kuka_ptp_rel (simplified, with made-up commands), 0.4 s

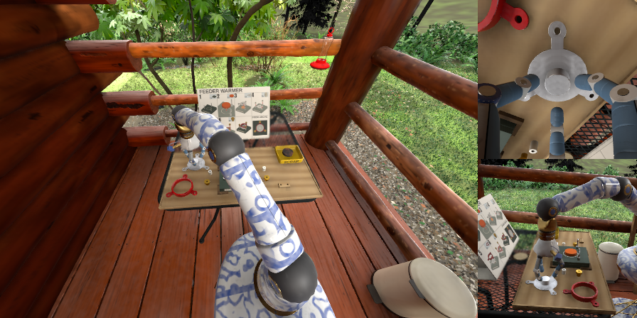R joints -22 52 6 54 -6 74 33, 613 256 788, 1 -1 -100, 100 -10 1, 50, tips 0 -33 146, 28 16 147, -29 16 147. Torso joints 353. Camera 19 137 1378, 67 -12 -73, -18 -98 0

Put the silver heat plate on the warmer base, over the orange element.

PTP_REL {A1 -0.01, A2 0.20, A3 0.03, A4 0.23, A5 -0.06, A6 -0.40, A7 -0.18}
GRIP(49.7)
